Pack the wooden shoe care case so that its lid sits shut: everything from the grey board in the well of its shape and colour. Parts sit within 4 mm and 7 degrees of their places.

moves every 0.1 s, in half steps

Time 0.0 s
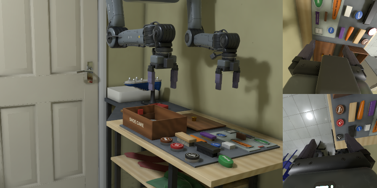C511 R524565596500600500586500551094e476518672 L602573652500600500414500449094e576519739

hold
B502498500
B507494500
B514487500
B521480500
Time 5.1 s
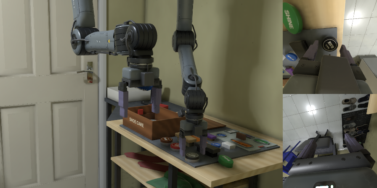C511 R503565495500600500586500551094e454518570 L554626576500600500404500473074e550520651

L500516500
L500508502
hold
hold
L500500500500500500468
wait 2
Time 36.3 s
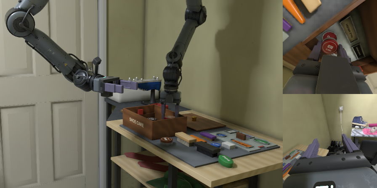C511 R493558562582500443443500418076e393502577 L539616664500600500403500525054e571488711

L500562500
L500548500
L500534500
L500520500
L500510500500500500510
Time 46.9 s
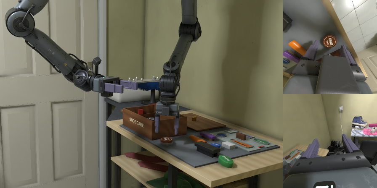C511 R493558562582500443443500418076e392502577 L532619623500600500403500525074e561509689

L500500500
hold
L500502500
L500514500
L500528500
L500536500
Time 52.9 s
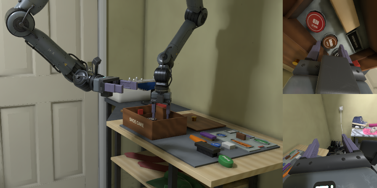C511 R493558562582500443443500418076e393502577 L529615681500600500403500523061e571489710

L521416460500482500500
L531430434500476500500
L541458411500474500500
L546484404500474500500
L549502399500472498500
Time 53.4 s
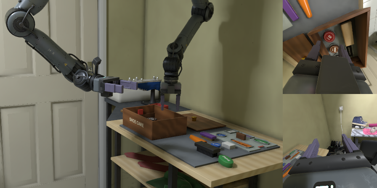C511 R493558562582500443443500418076e393502577 L540603660500600500400500500061e579484711

L547514401500472500500
L545522402500474500500
L548526403500474500500
L546528404500474500500
L546528404500474500500
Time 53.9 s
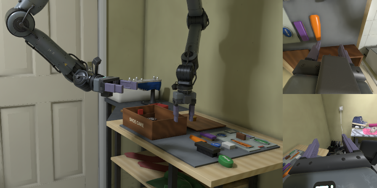C511 R493558562582500443443500418076e393502577 L553609634500600500403500474061e572496703

L546528404500474500500
L546528404500474500500
L546526404498474500500
L546522404500476500500
L543516411500478500500e488538421
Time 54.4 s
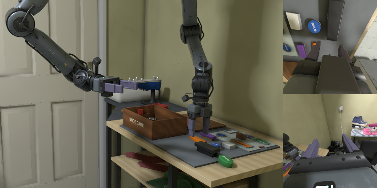C511 R493558562582500443443500418076e393502577 L566616607500600500412500452061e562511684

L539510418500480500500
L529506443500486500500
L518502465
L509500485
L503500495500500498500
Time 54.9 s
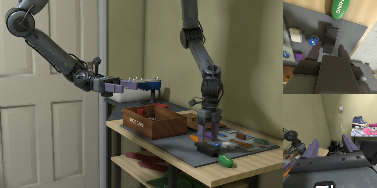C511 R493558562582500443443500418076e393502577 L572617596500600500417500445061e561516671

hold
hold
L500512502
L499526502
L498534500
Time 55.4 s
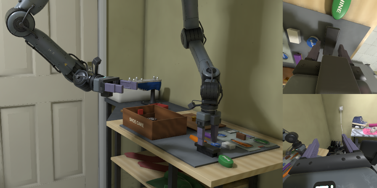C511 R493558562582500443443500418076e393502577 L572621596500600500417500445061e562516670

L500534498
L500526500
L500514500
hold
L500502500
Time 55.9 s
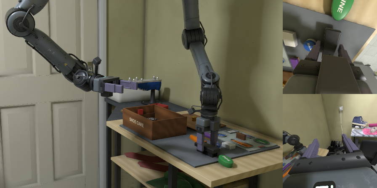C511 R493558562582500443443500418076e393502577 L572626596500600500417500445061e563517667

L500500500500500500467
hold
hold
hold
hold
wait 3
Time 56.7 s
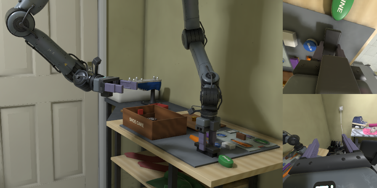C511 R493558562582500443443500418076e393502577 L572626596500600500417500445041e563517667

L500484500
L499462502
L491436513
L480416526
L465420548
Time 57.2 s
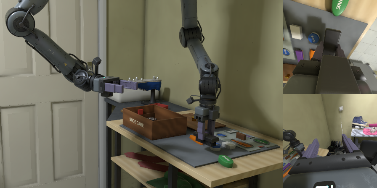C511 R493558562582500443443500418076e393502577 L570613599500600500417500445041e560514676

L451436566500502500500
L440456579
L437470584
L435482587500502500500e538452567
L433488587e549452556
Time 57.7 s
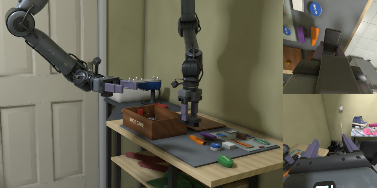C511 R493558562582500443443500418076e393502577 L553601619501600500416500446041e561503698

L434494589e548454541
L432498590500502502500e541460531
L433500587
L433500587
L434502589500502500500
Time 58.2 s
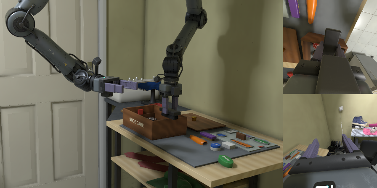C511 R493558562582500443443500418076e393502577 L535600644500600500415500447041e571493707

L436502589
L436502589
L433504587
L433502587500502500500
L433502585e467492515
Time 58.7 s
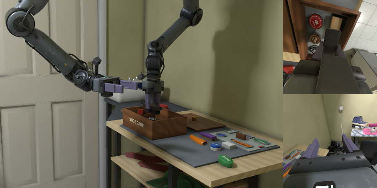C511 R493558562582500443443500418076e393502577 L516601668500600500414500448041e564489713

L440502581502502500500
L446500572
L460500554
L477500531
L491500513500500500500
